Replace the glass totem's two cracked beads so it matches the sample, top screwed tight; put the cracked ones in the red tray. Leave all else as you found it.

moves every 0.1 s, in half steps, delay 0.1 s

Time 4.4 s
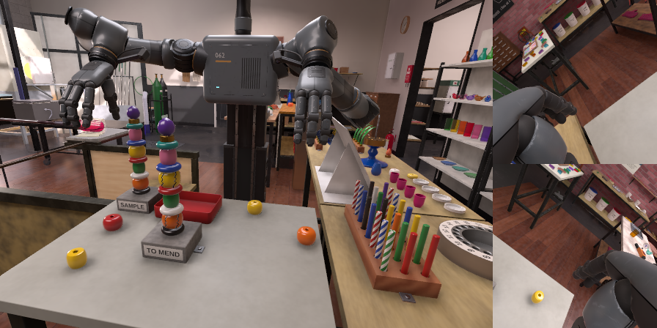C519 R417526404500600500483500402096t517487622i529606624m506607625r482607621e373476504 L536526382500600500517501599096t517513622i529394623m506393625r482393621e598523461

hold
B500500494
B500500480
R498500501 L498500501 B500500461
R494500502 B500500445
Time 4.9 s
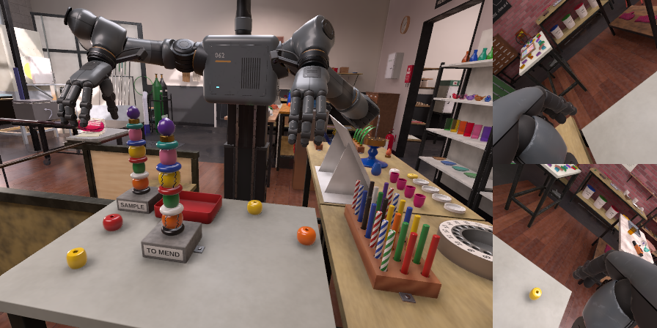C519 R415526406499600500481500402096t517487622i529606623m506607625r482607621e373476506 L533526381499600500519501598096t517513622i529394624m506393625r482393621e597523459

L492498501 B500500437
R495500504 B500500437
B500500445
B500500459
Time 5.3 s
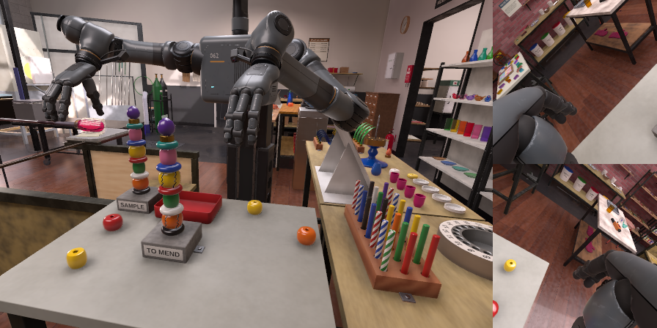C519 R391526426500600500462500408096t517487622i529606623m506607625r482607621e371475529 L502526378500600500538500593096t517513622i529394623m506393625r482393621e583523443

L506500500 B500500479
R505500496
R505500496 L506502498
hold
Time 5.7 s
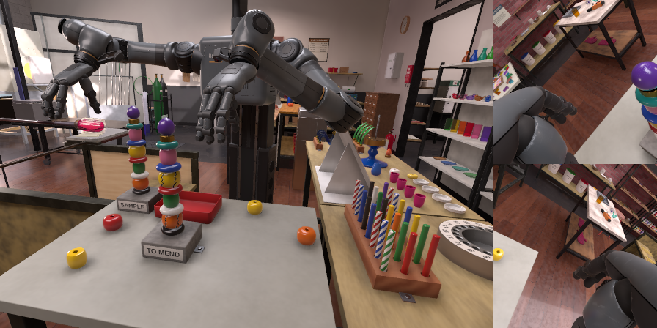C519 R385526433500600500456500410096t517487622i529606623m506607625r482607621e371475540 L494526379500600500543501590096t517513622i529394623m506393625r482393621e575523437

hold
hold
hold
Lm500501500
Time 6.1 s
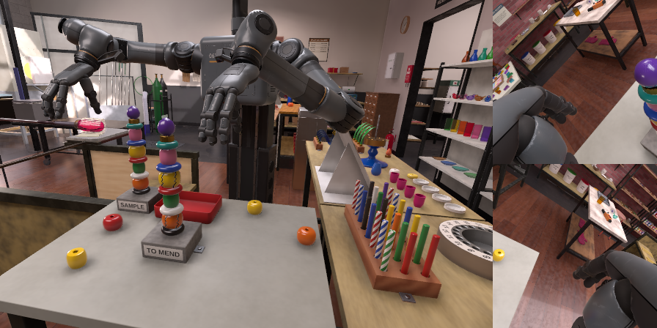C519 R386526432499600500457500410096t517487622i529606623m506607625r482607621e371476539 L495526379500600500543501590096t517513622i529394623m506393625r482393621e576523437

Lm500515500r501508501
Lm500547486r503537497
Li500501500m500555466r505562472
Lm500543454r504556453
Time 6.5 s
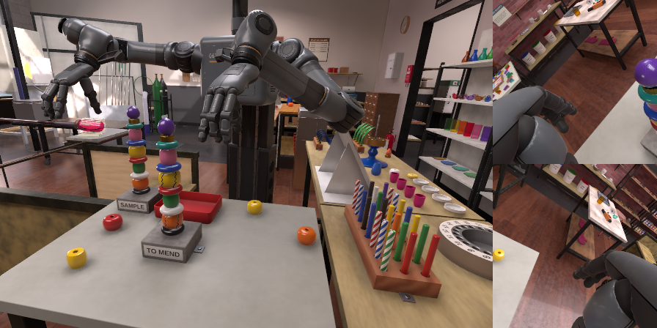C519 R386526432499600500457500410096t517487622i529606623m506607625r482607621e371476539 L495526379499600500543501590086t517513622i529394624m506425619r484417621e576523437

Lm500519464r502529451
hold
Lm500502494r500500490
Lr500500496
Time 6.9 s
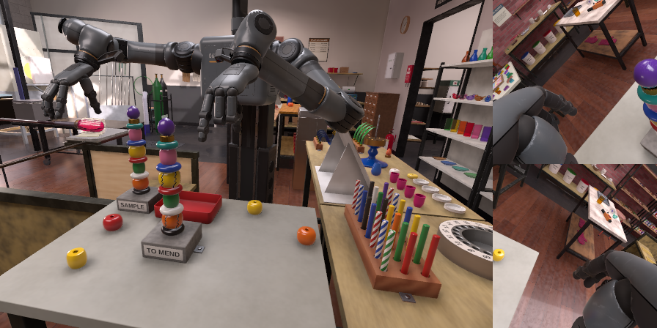C519 R386526432500600500457500410096t517487622i529606623m506607625r482607621e371476540 L494526379499600500543501590071t517513622i529395624m506456576r487460569e576523437

L498496501500504500500t500495502i499510502r500500498
L494490500502512499500t500489502i498516502
L487476500503524497500i499515501
L479464501505540496500t500489501i499510500
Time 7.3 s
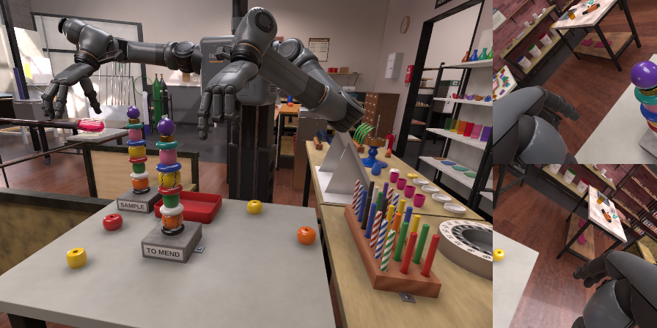C519 R386526432499600500457500410096t517487622i529606623m506607625r482607621e371476540 L494525379500600501549499587057t517506624i528407625m506456575r487460567e576522437

L475456503506552493500t500490500i500503500
L472450504506556493500t500497500i500503500
L471448502505558492500t500486500i499516499m500500497r500500498
L470452505505558492500t500499500i500501500m500500499r500499500
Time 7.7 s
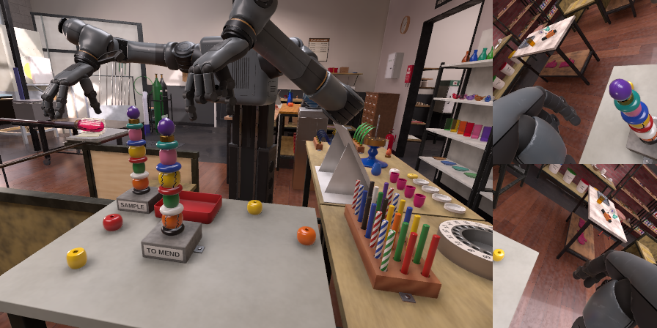C519 R386526432499600500457500410096t517487622i529606623m506607625r482607621e371476540 L488515380506600503578493563045t517497624i527414625m506456575r487460567e571516430

L472460506505558492500t500491500i499506500
L472468506503558490500t500503499i501491500m500500502r500500501
L474476505501558491500m500500501
L476480505499558492500e474454476
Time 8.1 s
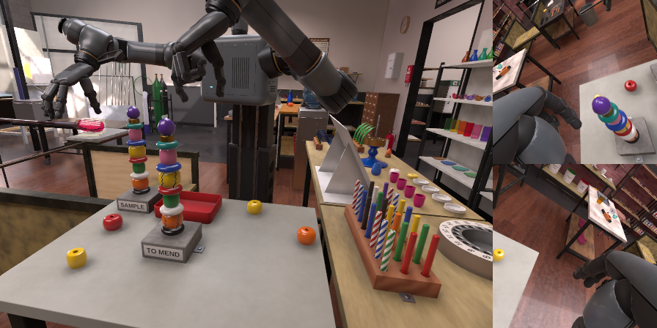C519 R386526432499600500457500410096t517487622i529606623m506607625r482607621e371476540 L483508381514599502595486528035t517490624i527419625m506456574r487459566e563507422

L477484507499558492500i500498500e479450478
L479486508499558492500t500501500e480446480
L479490508497558491500e480444482
L481490507495558491500e482446485
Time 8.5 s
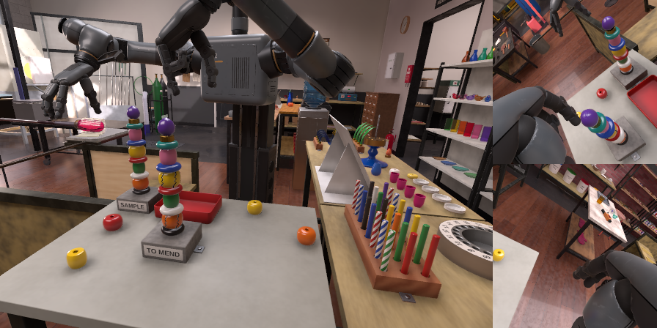C519 R386526432499600500457500410096t517487622i529606623m506607625r482607621e371476540 L478504382520598492596478480042t517494623i527413625m506456575r487460567e557497417

L481492507495556493500e481448488
L482494509495556493500e479452491
L484494508493558494500e476456492
L484496508493560494500e476454494
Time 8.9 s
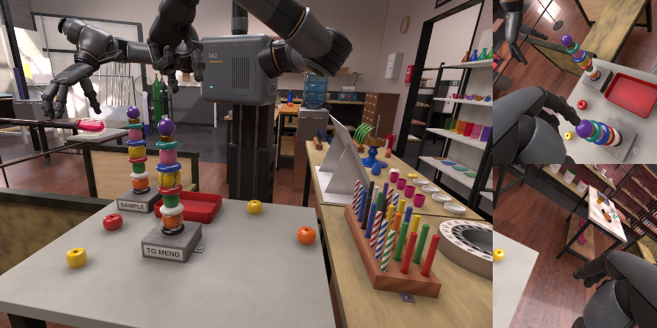C519 R386526432499600500457500410096t517487622i529606623m506607625r482607621e371476540 L473502383520596479577471443043t517494623i527413625m506456575r487460567e553486415

L484496508492558495500e479462495
L486498509490558497500e482468498
L486498509490556497500e485468499
L488498507492554496500e485468501
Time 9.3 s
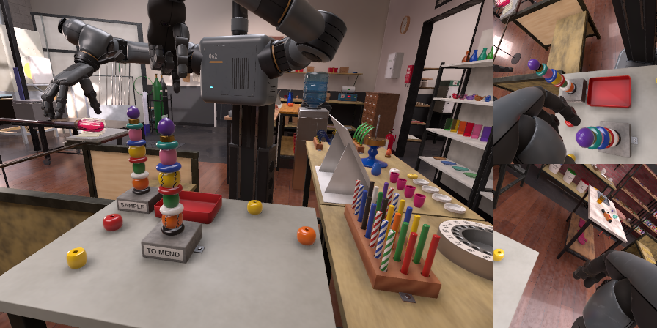C519 R386526432500600500457500410096t517487622i529606623m506607625r482607621e371476540 L470502385511593466544464418043t517494623i527413625m506456575r487460567e548477414

L491498505493544498500e492472501
L493500505496530500500e496474501
L497500503498518501500e501480502
hold
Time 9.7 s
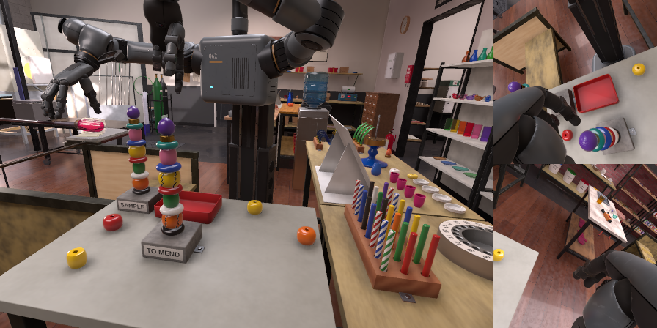C519 R386526432500600500457500410096t517487622i529606623m506607625r482607621e371476540 L467502386501591460519460410043t517494623i527413625m506456575r487460567e546471414

hold
hold
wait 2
L499502503500506500500t500498500i500502500
L499506503500516500500t500495500i500504500
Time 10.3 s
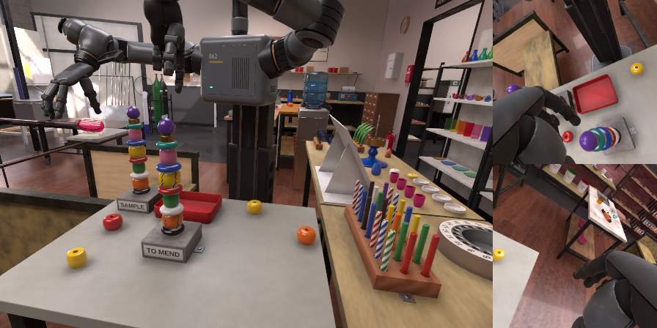C519 R386526432500600500457500410096t517487622i529606623m506607625r482607621e371476540 L467501386500591460517460410043t517494623i527413625m506456575r487460567e546470414

L497512503500528500500t501483500i499516499m500500497r500500498
L493516505500538500500t500497500i500503500m500499500r500501500e494496500
L492520507500546500500t500503500i500497500m500500501r500500501e496488501
L492520507500552500500r500500501e492490501
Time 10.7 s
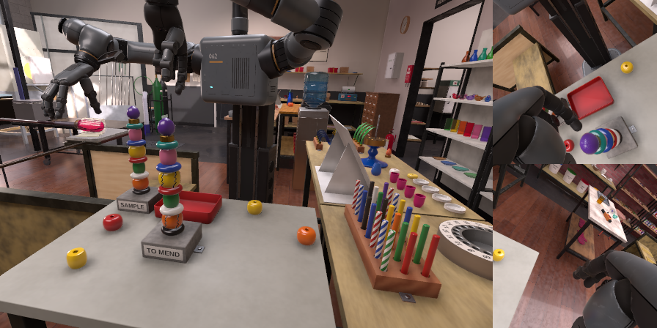C519 R386526432499600500457500410096t517487622i529606623m506607625r482607621e371476540 L466504386492591460500460408027t517484624i526424625m506456573r487460566e545470414

L493522505500552500500e492490501
L493522505500552500500e492492501
L493520505500552500500e492492501
L493522505500552500500e492490501
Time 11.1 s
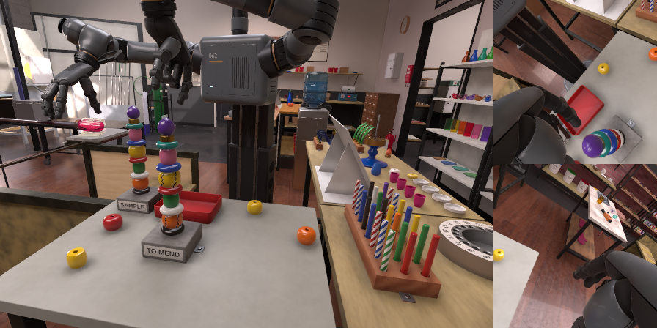C519 R386526432499600500457500410096t517487622i529606623m506607625r482607621e371476540 L464508388478591466465460415038t517491624i527416625m506456575r487460567e544468414

L493520503500550500500e492492501
L493518503500544500500e496500501
L494514502500532500500
L496508501500520500500
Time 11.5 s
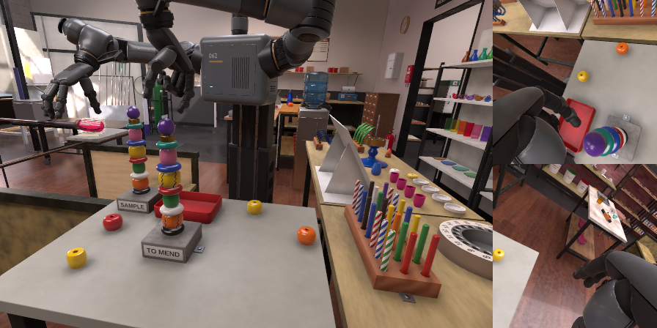C519 R386526432499600500457500410096t517487622i529606623m506607625r482607621e371476540 L462513389467591476437460434038t517491624i527416625m506456575r487460567e542467414

L500502500500510500500
hold
hold
L501500502
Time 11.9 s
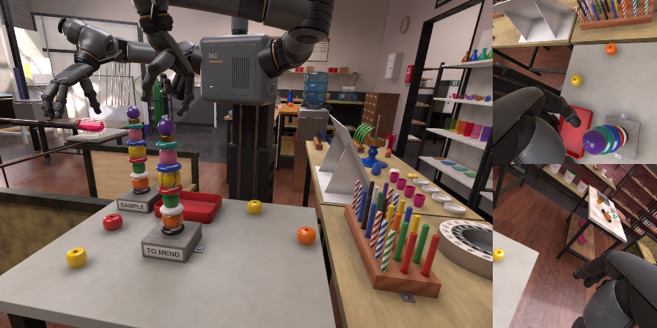C519 R386526432499600500457500410096t517487622i529606623m506607625r482607621e371476540 L462514389465591480431460440038t517491624i527416625m506456575r487460567e541467414

L500502500t500496500i500502500
L500508500500504500500t500495500i500504500
L503518501500508500500i500505500
L504528500500512500500t500496500m500500499
L504534499500516500500t501485498i499515498m500500497r500500498
